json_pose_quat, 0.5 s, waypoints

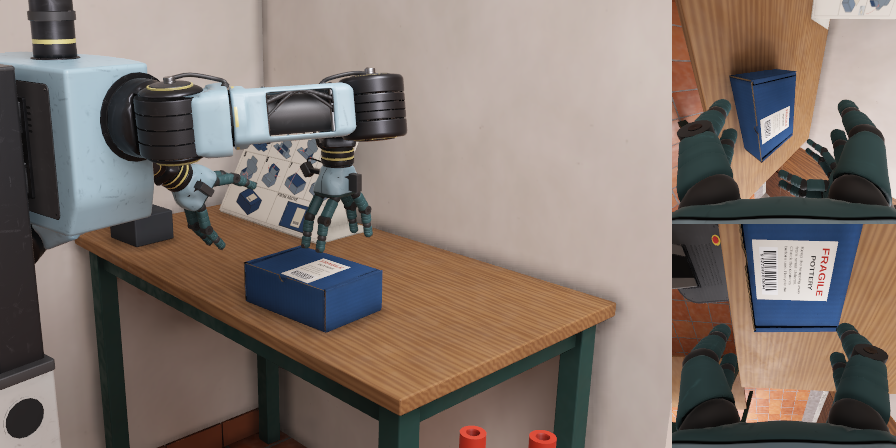R 499 -160 171, 1 0 -100, 100 -6 1, 111, tips 19 -64 131, 19 64 132, -19 63 132, -19 -64 131. L 407 32 201, 78 -5 -62, 62 -4 78, 112, tips 19 64 132, 19 -63 131, -19 -64 131, -19 64 131. Base. Camera -611 -1089 611, 74 62 -28, 64 -76 0
{"right": {"position": [0.499, -0.160, 0.171], "rotation": [0.002, 0.729, 0.684, 0.005], "gripper": 0.111, "thumb": [0.019, -0.064, 0.131], "index": [0.019, 0.064, 0.132], "middle": [-0.019, 0.063, 0.132], "ring": [-0.019, -0.064, 0.131]}, "left": {"position": [0.407, 0.032, 0.201], "rotation": [0.318, 0.658, 0.614, 0.298], "gripper": 0.112, "thumb": [0.019, 0.064, 0.132], "index": [0.019, -0.063, 0.131], "middle": [-0.019, -0.064, 0.131], "ring": [-0.019, 0.064, 0.131]}, "base": [0.000, 0.000, 0.000]}

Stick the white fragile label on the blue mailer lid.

{"right": {"position": [0.485, -0.206, 0.195], "rotation": [0.001, 0.729, 0.684, 0.000], "index": [0.019, 0.064, 0.131]}, "left": {"position": [0.407, 0.035, 0.204], "rotation": [0.317, 0.657, 0.614, 0.300], "index": [0.019, -0.064, 0.131], "ring": [-0.019, 0.065, 0.131]}}
